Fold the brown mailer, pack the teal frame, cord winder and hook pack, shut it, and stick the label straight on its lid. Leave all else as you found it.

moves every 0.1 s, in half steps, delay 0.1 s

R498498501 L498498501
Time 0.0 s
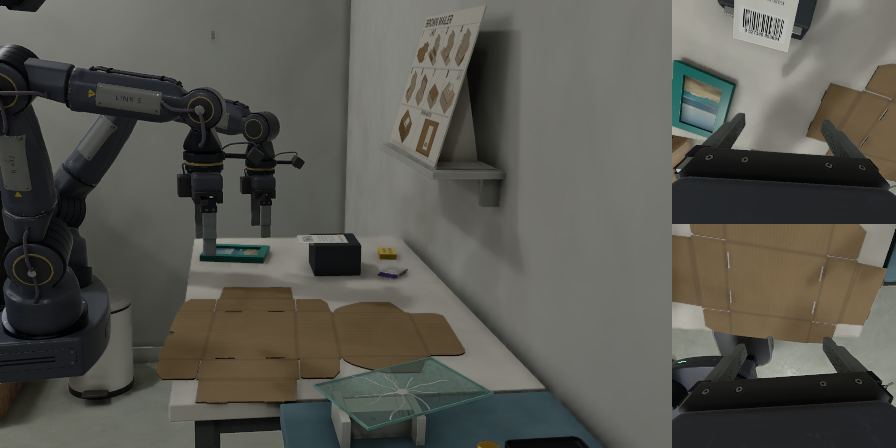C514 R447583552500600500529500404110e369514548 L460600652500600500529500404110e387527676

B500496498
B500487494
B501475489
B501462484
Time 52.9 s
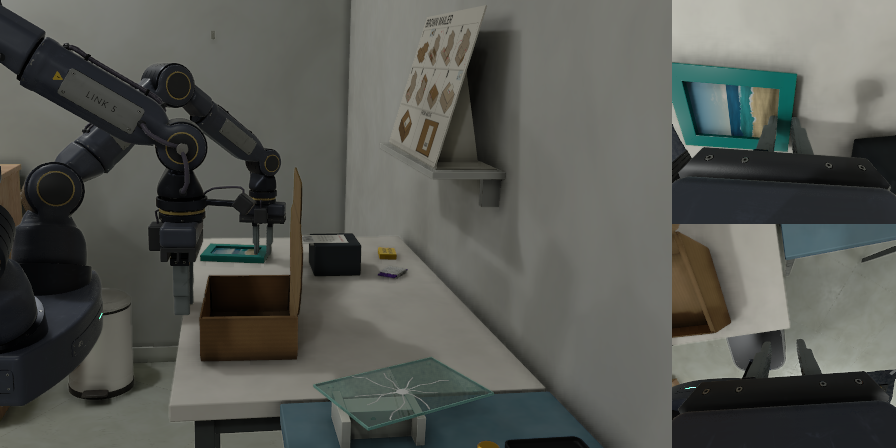C514 R449592496500600500509500400035e384493479 L458624692500600500600500496019e409519651

L497498499500500500491
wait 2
L499476498
L498452494
L494440468500506500500
L486444438500514500500
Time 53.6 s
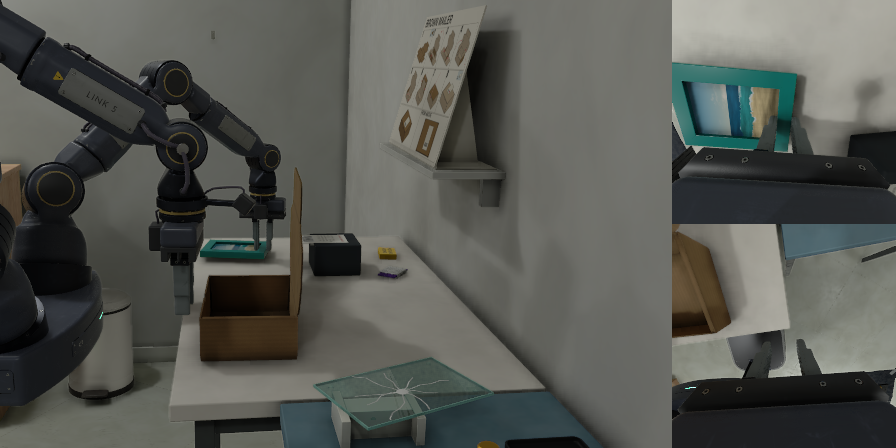C514 R449592496500600500509500400035e384493479 L458620692500600500600500496019e408517650

L483452408500526500500
L480462392501532502500
L477470381501536502500
L477472381498534501500
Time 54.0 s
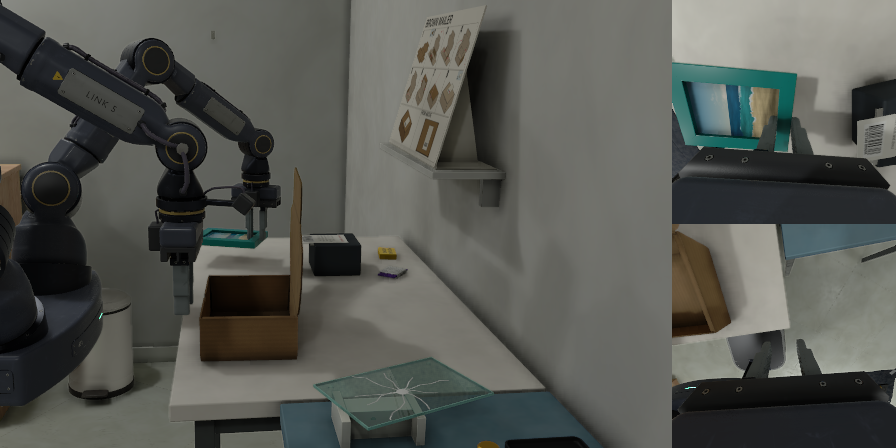C514 R449592496500600500509500400035e384493479 L455611675501600500598499480019e400506642

L478472378498534501500
L476472382499532503500
L477472381500532500500
L479472383500532500500
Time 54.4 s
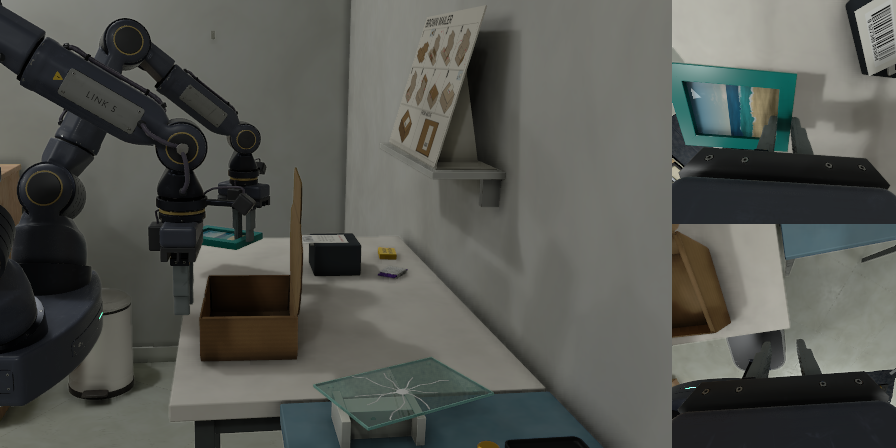C514 R449592496500600500509500400035e384493479 L450605650500600500590500457019e390498635

L480474382498532501500
L486478380499534503500
L494484380500534500500
L503488376500534500500
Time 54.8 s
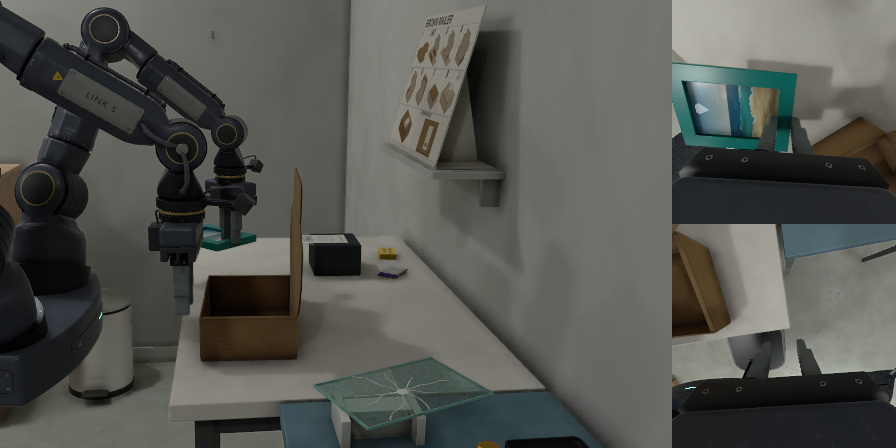C514 R449592496500600500509500400035e384493479 L447600626500600500578500437019e384494630

L513494377500534500500
L521498382500534500500
L525502384500534500500
L527502384498532501500
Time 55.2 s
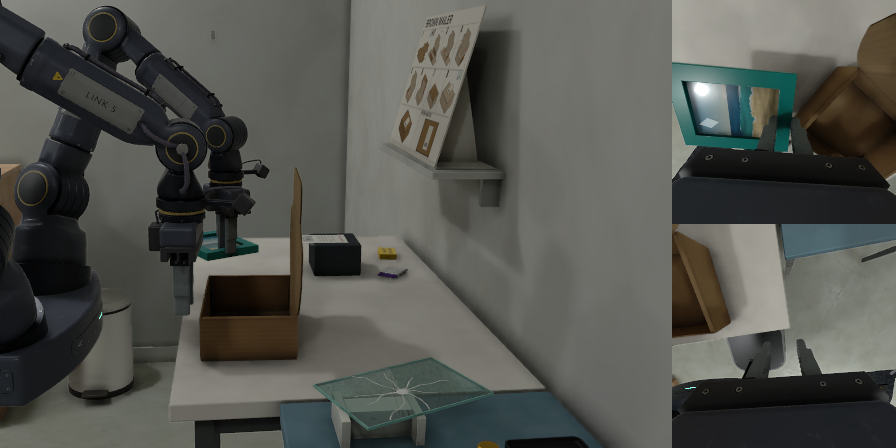C514 R449592496500600500509500400035e384493479 L449599600500600500559500420019e390494623

L530502381498532501500e561520451
L530502381500534500500e559524447
L527504380500534500500
L528504382499534498500
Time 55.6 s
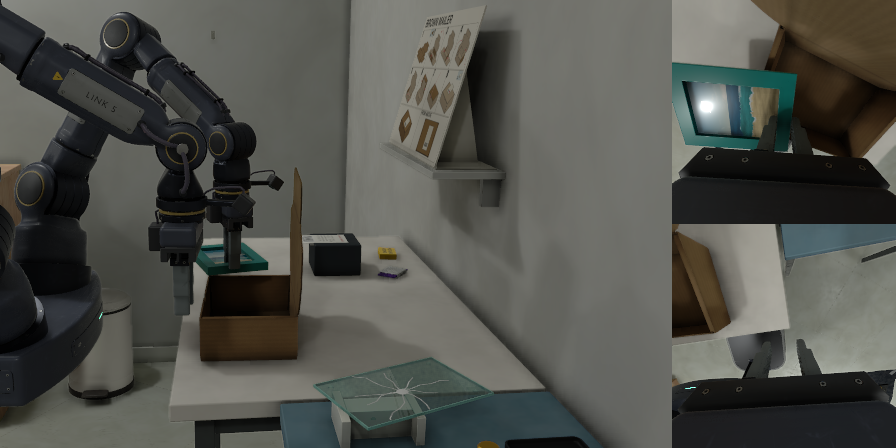C514 R449592496500600500509500400035e384493479 L455600576499600500539500408019e402498613

L525502395499530498500
L521502408500526500500
L517502424500520500500
L513500444500516500500
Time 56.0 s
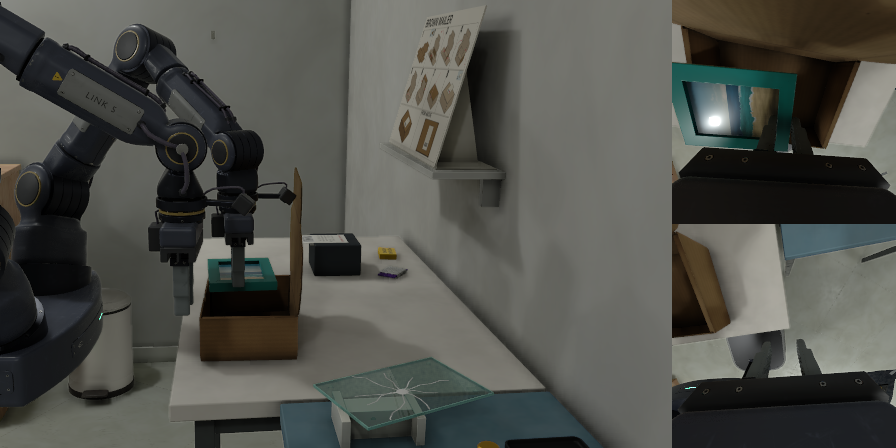C514 R449592496500600500509500400035e384493479 L461601551499600500516500401019e413506598

L505498468499510498500
L501498490
hold
hold
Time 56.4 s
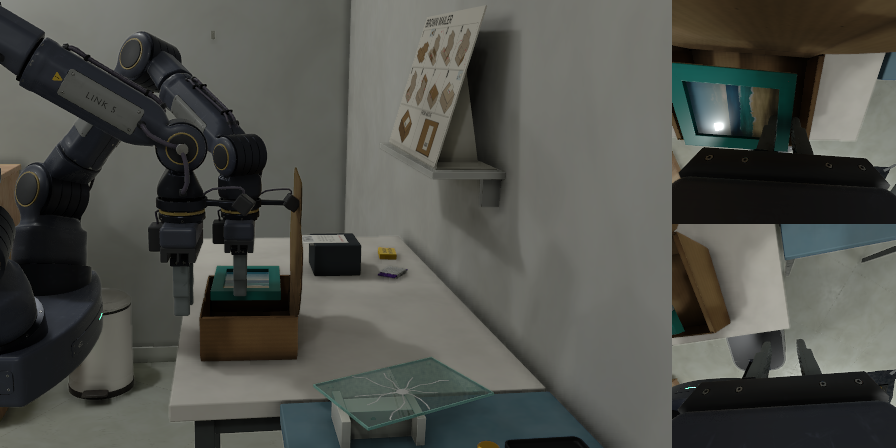C514 R449592496500600500509500400035e384493479 L463601545500600500510500400019e414507595

L498498504
L498500504
L498516504
L498536504
L498556504502498499500
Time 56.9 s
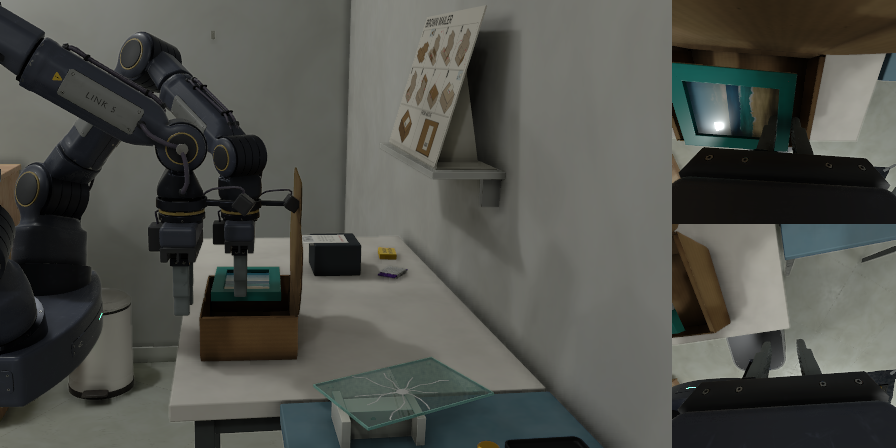C514 R449592496500600500509500400035e384493479 L463602545500600500510500400019e415507595

L498564501
L498566501
L498560501
L498546501500500500500
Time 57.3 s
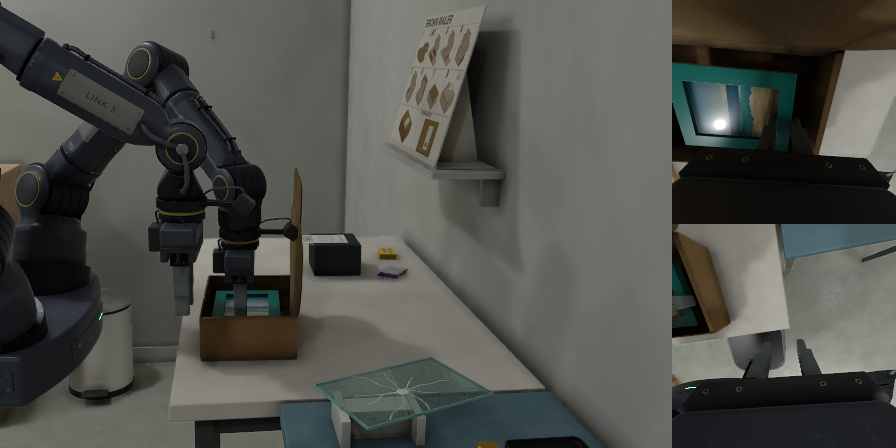C514 R449592496500600500509500400035e384493479 L463616545500600500511500401019e419512592

L497534502500500500513
L497516502
L498504501
hold
